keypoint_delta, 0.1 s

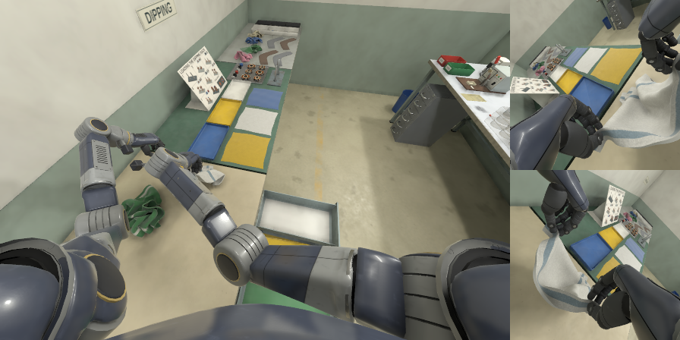R -261 564 387, 0 100 0, -5 0 100, 2, tips 15 40 123, 21 57 125, 4 56 125, -13 52 122, -28 53 109. L -415 565 477, 0 100 -1, -61 -1 -80, 0, tips 15 -41 123, 21 -57 125, 4 -55 124, -12 -51 122, -28 -53 109. Base. Head 0 54. Camera 1575, 0 81 58, 100 0 0

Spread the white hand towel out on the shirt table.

R499479500501499505501499496t503513495i499492497m500495498r500500499l500500500 L500479500502500504497500497t501487495i499510496m500502499r500499500l500500500 B500500500 E501500
